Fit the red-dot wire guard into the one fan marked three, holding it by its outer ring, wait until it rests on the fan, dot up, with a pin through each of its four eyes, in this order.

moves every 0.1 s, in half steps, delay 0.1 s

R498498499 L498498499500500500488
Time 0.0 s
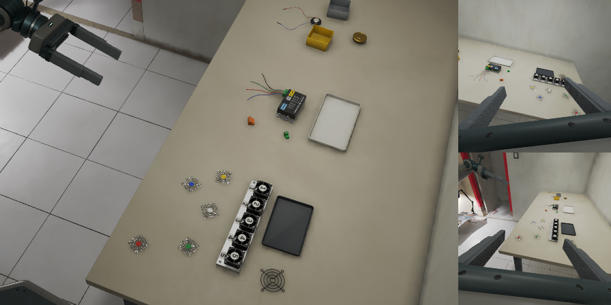C554 R480747325514535593598511481128e412783248 L448745486589536471483468407128e313759514

L503508484503504500500
L507524462506510502488
L516544433510518503500
L520560408513524503489
L524570394516528503500
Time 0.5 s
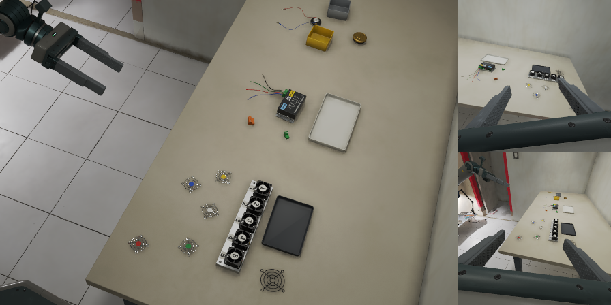C554 R480747325514535593598511481128e412783248 L450750479586538467477472407093e315759515

L524576388517530504488
L522576387517530504500
L521578385517530504488
L521578385517530504500
L521578388517532504489
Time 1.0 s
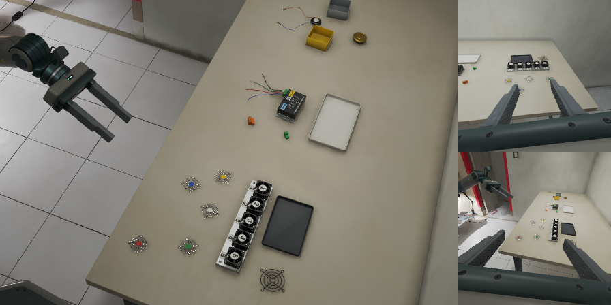C554 R480747325514535593598511481128e412783248 L456768454576545454457483411069e329766515

L521578388516532505500
L520580390516530505500
L521582391516530505500
L520584395517530504500
L520586398517530504500
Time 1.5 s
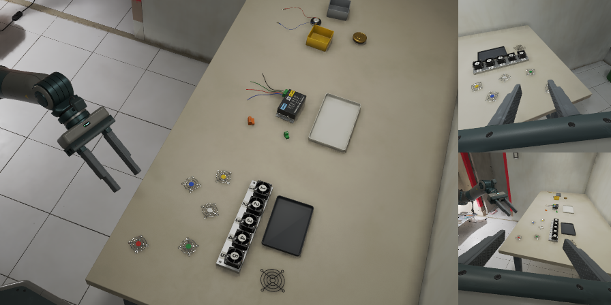C554 R480747325514535593598511481128e412783248 L461786429563554444438492422058e348780506

L520590403517528504500
L518586414515526504500
L518580430513524503500
L513564452510518503500
L510546469509512502500
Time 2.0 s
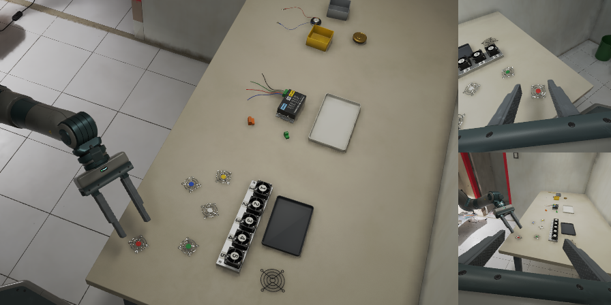C554 R480747325514535593598511481128e412783248 L466805410549563440423499436058e364790494

L504528485506508502500
hold
L498502499
hold
hold
hold
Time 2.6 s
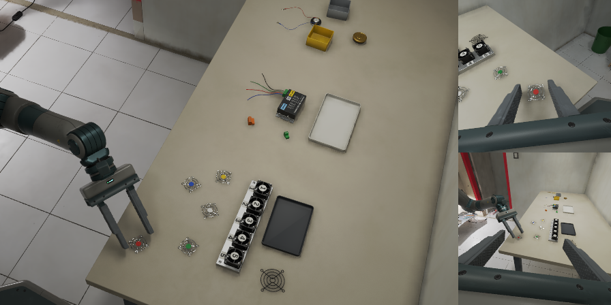C554 R480747325514535593598511481128e412783248 L467810407546565439420500440058e368791491

hold
hold
L496496502
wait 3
L499500502
L500508500498502499500
L501516496498504499500
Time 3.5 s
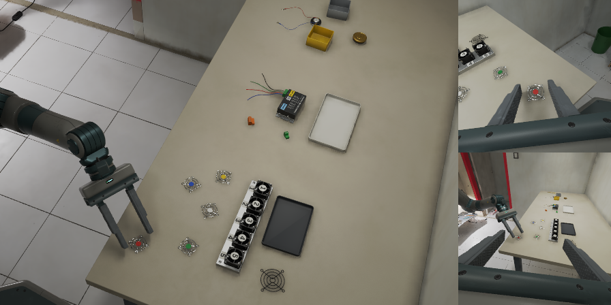C554 R480747325514535593598511481128e412783248 L467810407546565439420500440058e368791492

L502520494500506500500
L502518494500504500493
L503512497
L500508497
L500504500
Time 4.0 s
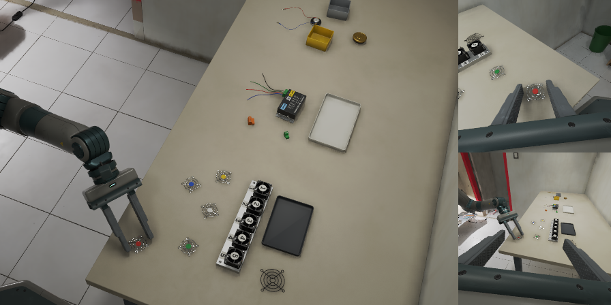C554 R480747325514535593598511481128e412783248 L468814406544565438419500442051e368791491

hold
hold
L499502502500500500483
hold
hold
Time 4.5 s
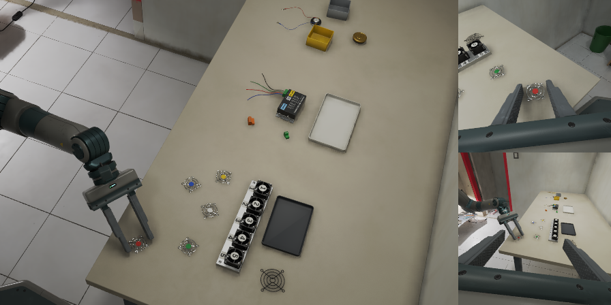C554 R480747325514535593598511481128e412783248 L468814406544564438419500442049e368791491

L497504500502500501497
hold
hold
hold
hold
L497500500
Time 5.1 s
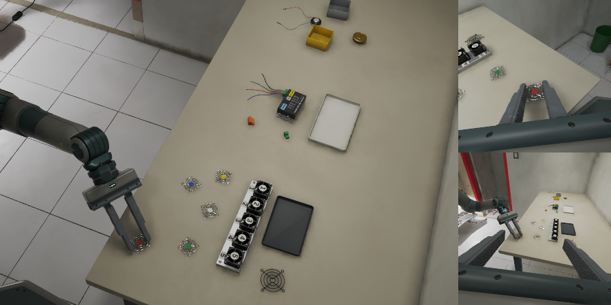C554 R480747325514535593598511481128e412783248 L468814406545564438419501442035e368791491

L497494500500500503519
L500494503
L503494503
hold
hold
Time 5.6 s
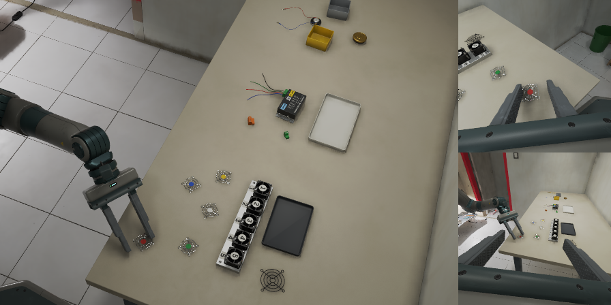C554 R480747325514535593598511481128e412783248 L468813406544565438419500442054e369791491

hold
L502494504500498500500
L504492508500496500500
L507490511500494500500
L507494513500494500500
hold
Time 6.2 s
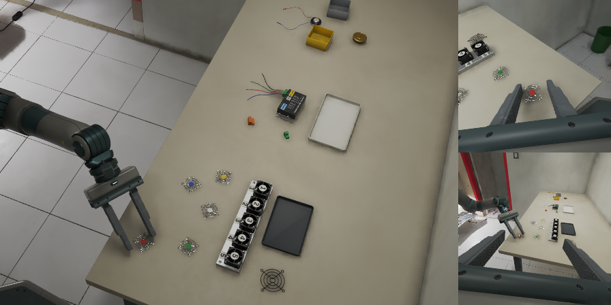C554 R480747325514535593598511481128e412783248 L469812407545565439420500440054e369791491

L502498507
L500498503501498498500
hold
hold
hold
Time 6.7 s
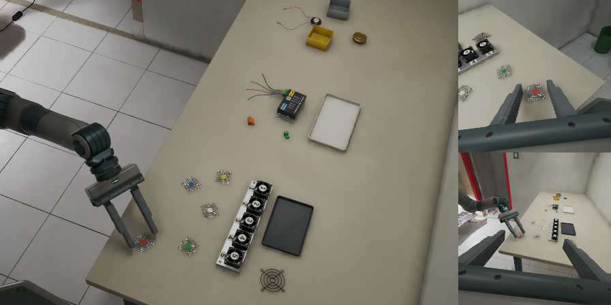C554 R480747325514535593598511481128e412783248 L471812408547565440421500439054e369791491

L497500500
L498504499
L498508496
L498508496
L498506499
L500504500
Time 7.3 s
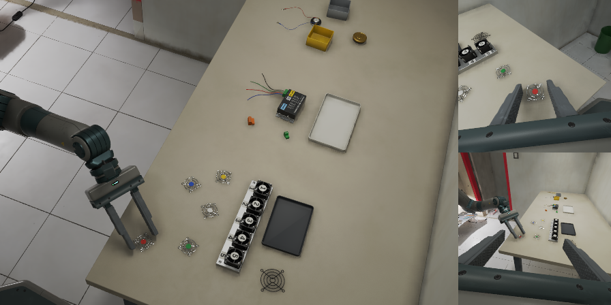C554 R480747325514535593598511481128e412783248 L471813407547565440421500439054e369792490

L500504500
L501506498
L501506498
L501506498
L497498500
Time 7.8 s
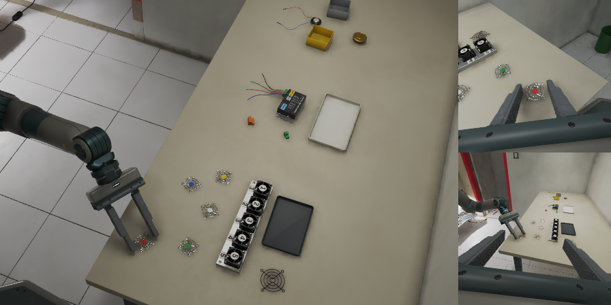C554 R480747325514535593598511481128e412783248 L471814407547565440421500439054e369792490

hold
hold
hold
hold
hold
L499498502498500499480
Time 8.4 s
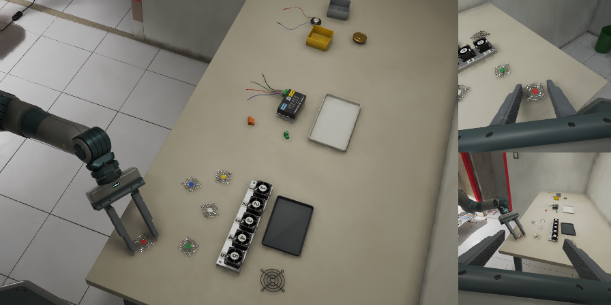C554 R480747325514535593598511481128e412783248 L471814407547565440421500439054e369792490

hold
hold
L499500502500498500497
hold
hold
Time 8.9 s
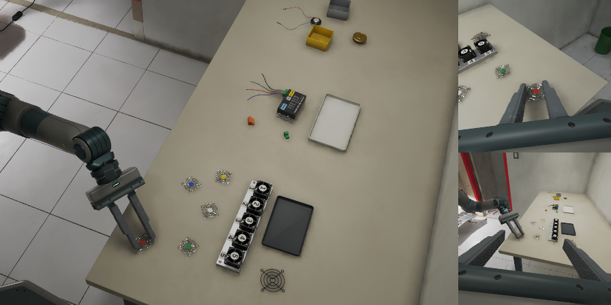C554 R480747325514535593598511481128e412783248 L471814407547564440421500438034e368792490

L496502502502500501496
L496504502502502501490
hold
hold
hold
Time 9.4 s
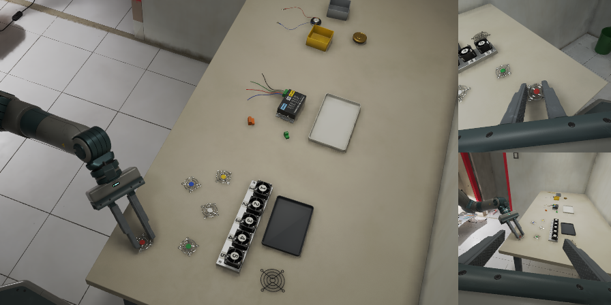C554 R480747325514535593598511481128e412783248 L471814407547565440421500438032e369792490

L499498502500500500500
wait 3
L497498500
L497498500500500500510
L497498500500500500505
L497496500
L499492502
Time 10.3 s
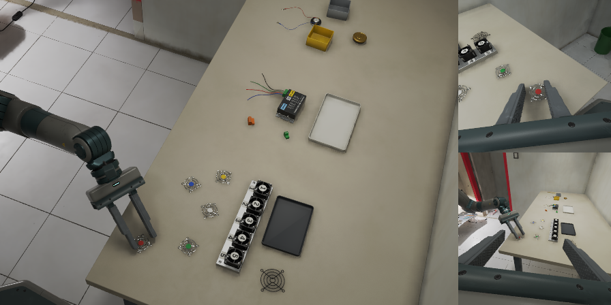C554 R480747325514535593598511481128e412783248 L471813407547565440421500438037e369792490

L499488502500500500503
L497488500
L496492499500500500512
L494496498
hold
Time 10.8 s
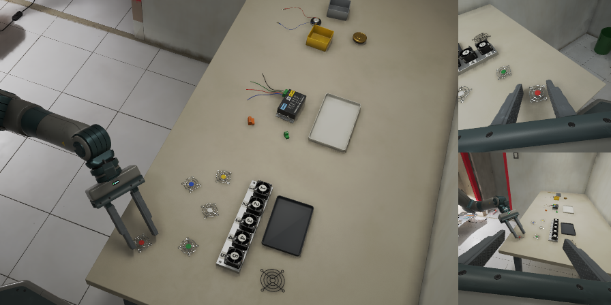C554 R480747325514535593598511481128e412783248 L471812407547565440421500438052e369791490

hold
hold
L497504497
L494510495500498497500
L493512497
L496512499500498500495
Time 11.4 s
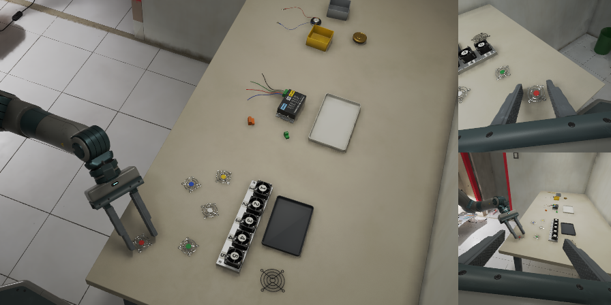C554 R480747325514535593598511481128e412783248 L470813406547565440421500438052e369792489

L497506500
L499506502500500500500
hold
hold
hold
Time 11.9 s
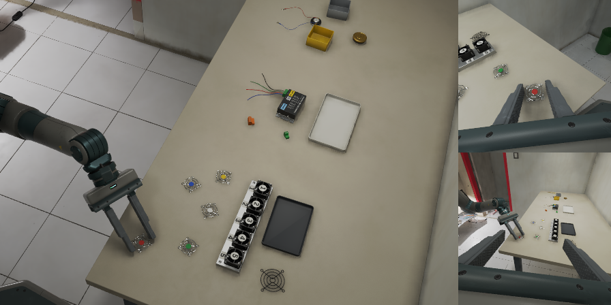C554 R480747325514535593598511481128e412783248 L470814406548564440422500438047e367793489

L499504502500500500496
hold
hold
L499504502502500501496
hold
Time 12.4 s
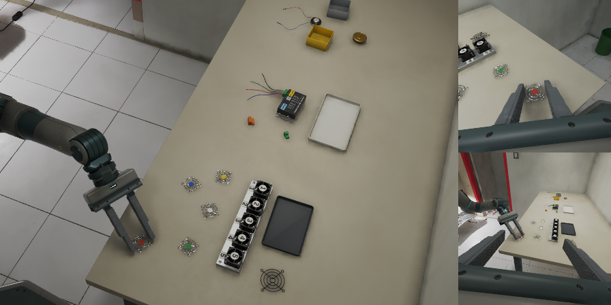C554 R480747325514535593598511481128e412783248 L470814406548564440422500438041e367793489

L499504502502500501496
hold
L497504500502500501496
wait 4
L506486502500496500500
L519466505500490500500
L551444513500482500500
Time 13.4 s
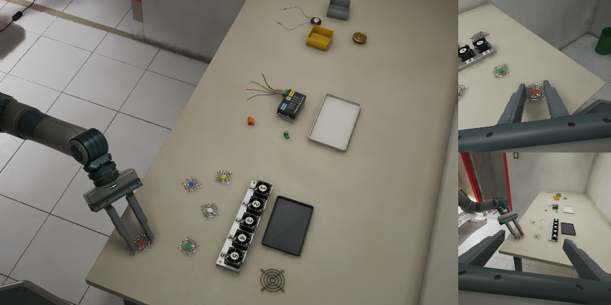C554 R480747325514535593598511481128e412783248 L470814406548565441422500437038e367793489

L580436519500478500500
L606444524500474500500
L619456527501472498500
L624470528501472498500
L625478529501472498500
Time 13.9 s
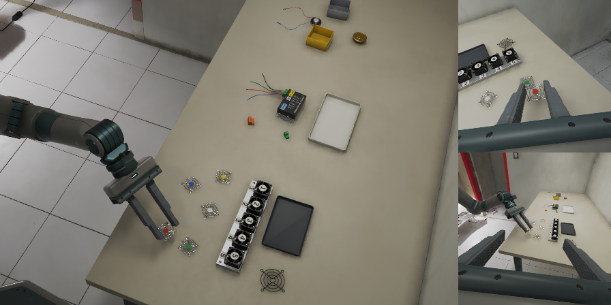C554 R480747325514535593598511481128e412783248 L488803410557565449433500425039e382792484

L627484531498472499500
L627488531498472499500
L627496531500470497500
L624502528501472498500
L608508526501474498500
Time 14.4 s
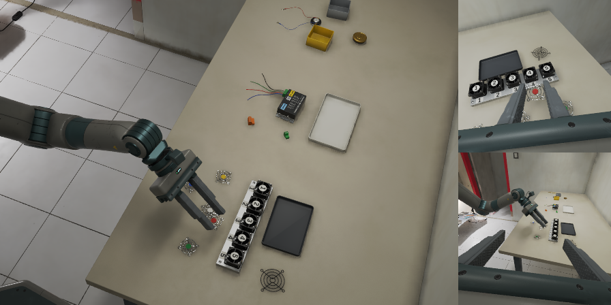C554 R480747325514535593598511481128e412783248 L517800416566564461450499413038e401790474

L588512522501480498500
L559514517501484498500
L537512512
L515508507
L505504504
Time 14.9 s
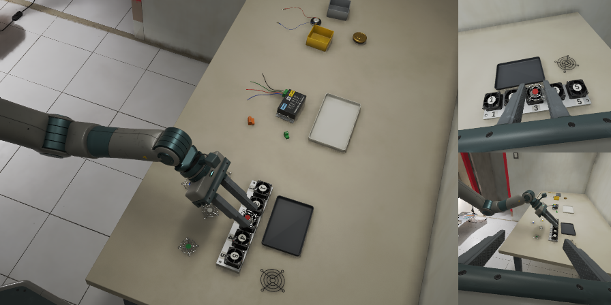C554 R480747325514535593598511481128e412783248 L536802420571564472463500407038e411787466

hold
L497498500500498500500
L497498500
hold
hold
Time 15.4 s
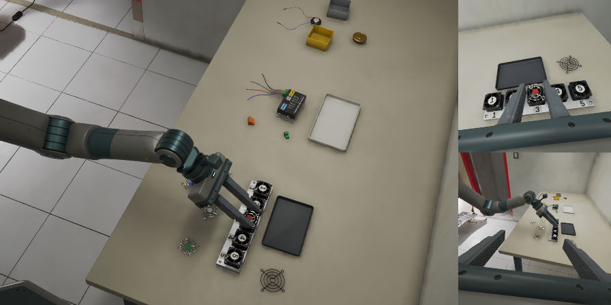C554 R480747325514535593598511481128e412783248 L536803421572564473464500407038e412787465

L499500502
L499504504
L497506503
L497506503
L497506500
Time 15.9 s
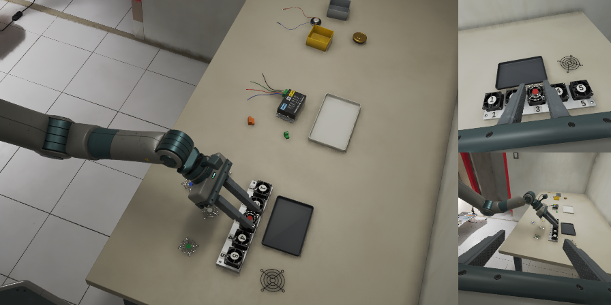C554 R480747325514535593598511481128e412783248 L537804421572564473464500407038e412787465

L499506502
L497506500
L497506500
L497506500
L499506502
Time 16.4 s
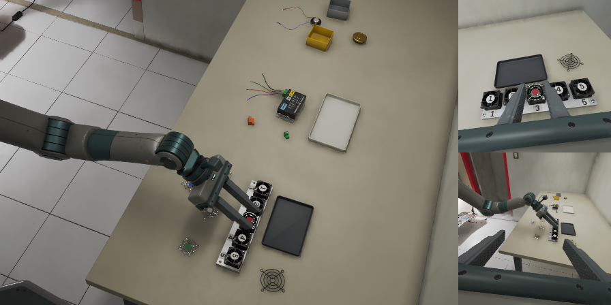C554 R480747325514535593598511481128e412783248 L537806421571564473465500407038e411787465

hold
hold
L497500500500498500510
L497500500500498500507
hold
L499498502
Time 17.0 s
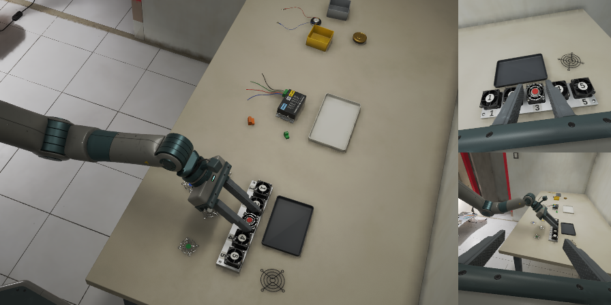C554 R480747325514535593598511481128e412783248 L536806421572564473465500406045e411788464

L499496502
L499486502
L496472502500500500510
L485448506
L470430512
L454412519e496490527
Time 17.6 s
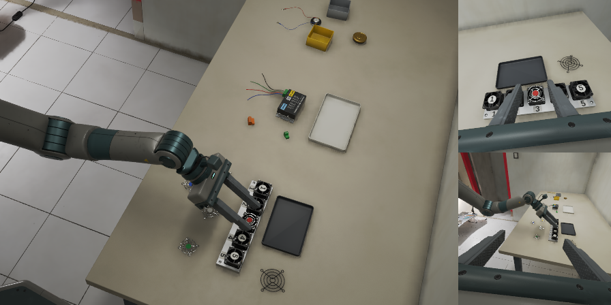C554 R480747325514535593598511481128e412783248 L536802421572564473465500406055e411787465

L443406523e492490532
L441418522
L449436518500502500503
L467462512
hold
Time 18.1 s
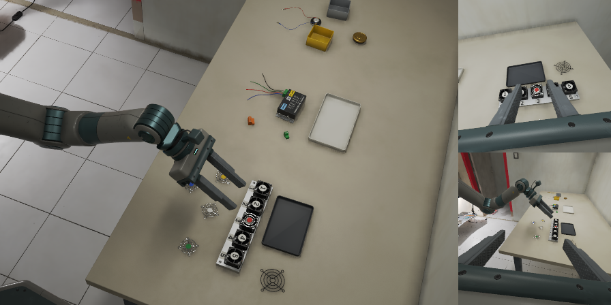C554 R480747325514535593598511481128e412783248 L525785425572564473465500406058e409785472

hold
hold
hold
hold
hold
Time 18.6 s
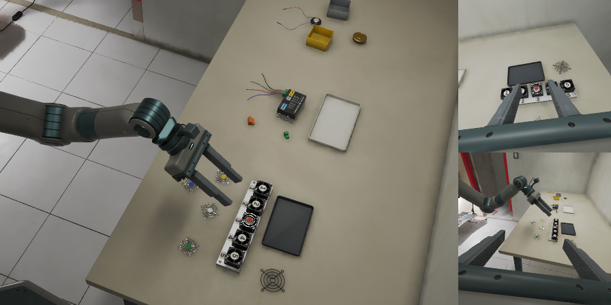C554 R480747325514535593598511481128e412783248 L523783426572564473465500406058e409784473

hold
hold
hold
hold
hold
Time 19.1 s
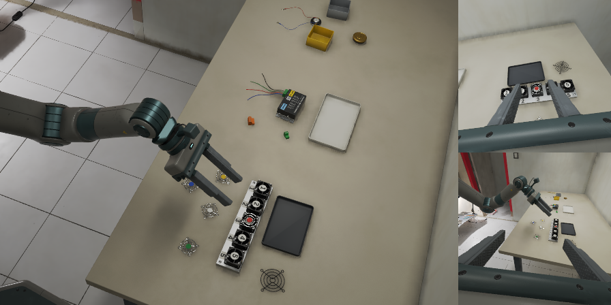C554 R480747325514535593598511481128e412783248 L523783426572564473465500406058e409784473

hold
hold
hold
hold
hold
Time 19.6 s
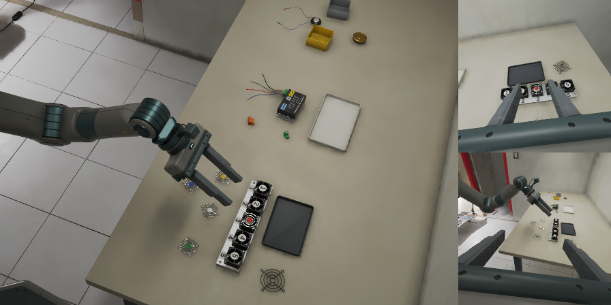C554 R480747325514535593598511481128e412783248 L523783426572564473465500406058e409784473

hold
hold
hold
hold
hold
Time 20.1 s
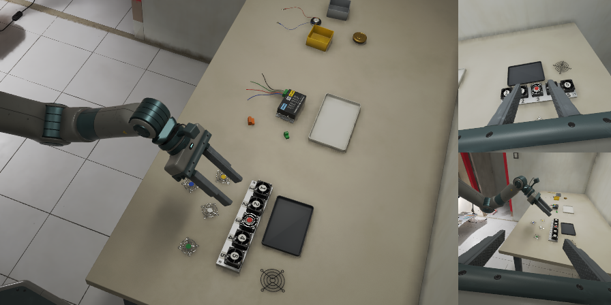C554 R480747325514535593598511481128e412783248 L523783426572564473465500406058e409784473

done
